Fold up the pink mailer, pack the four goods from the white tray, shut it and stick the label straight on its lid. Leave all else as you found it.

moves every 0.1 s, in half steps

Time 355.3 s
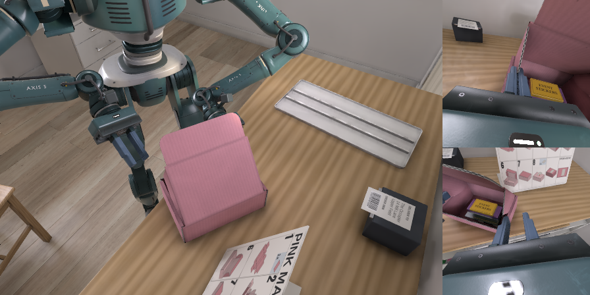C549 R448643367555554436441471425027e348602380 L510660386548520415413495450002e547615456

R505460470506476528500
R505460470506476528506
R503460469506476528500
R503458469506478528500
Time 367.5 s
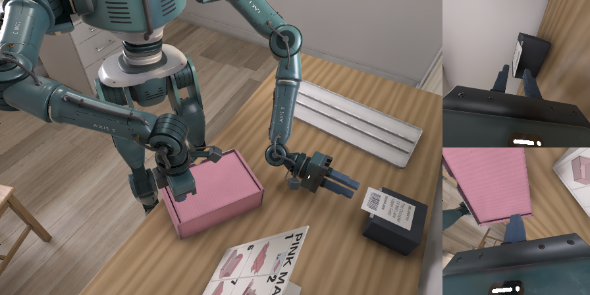C549 R473656351499600502542502409000e402584367 L582668364585506448494600503030e541611445

hold
L503500499
L512500492503502499500
L523502485503502499497
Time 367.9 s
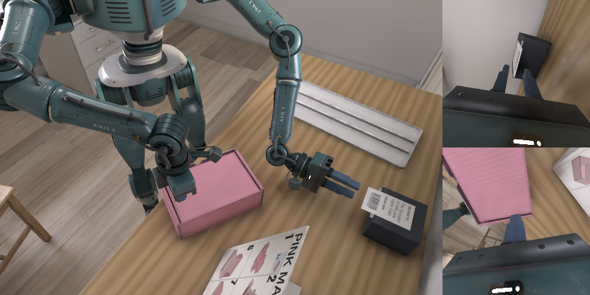C549 R473656351499600502542502409000e402584367 L583668363585507448494600504030e541611445

L525502484502502501507
L524500483
L523500485
L520500486
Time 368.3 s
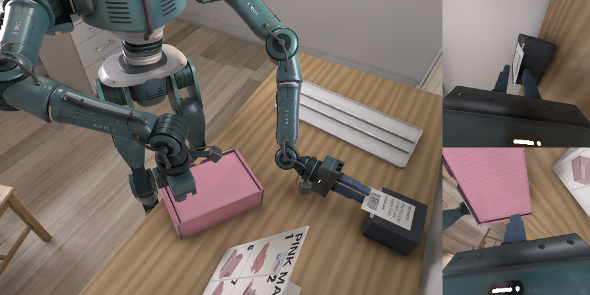C549 R473656351499600502542502409000e402584367 L589668360585507447494600504027e538612443

L512500492
L503500497
hold
L502500501500500500473
hold
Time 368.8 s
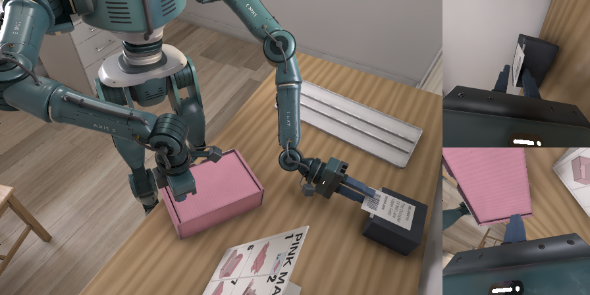C549 R473656351499600502542502409000e402584367 L590668358585507447494600504027e537613443

hold
L500500500
hold
hold
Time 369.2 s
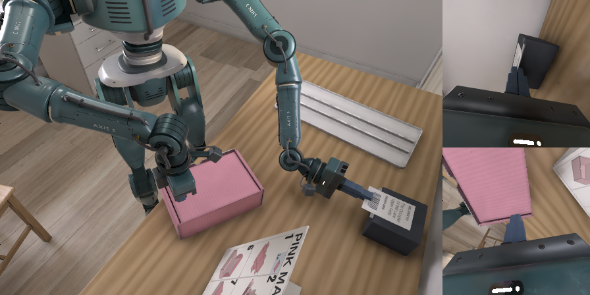C549 R473656351499600502542502409000e402584367 L590668359585507447494600504000e537613443

hold
hold
L500498500
L500490500
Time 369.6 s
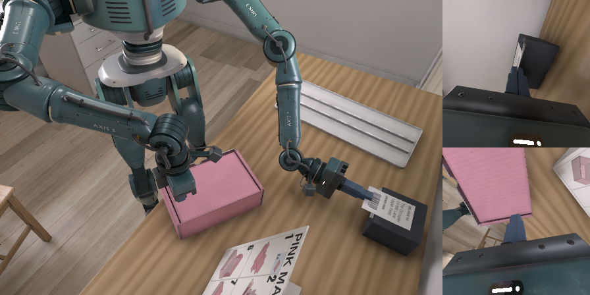C549 R473656351499600502542502409000e402584367 L590668359585507447494600504000e537613443

L498480499
L497470501
L497462503
L497456503
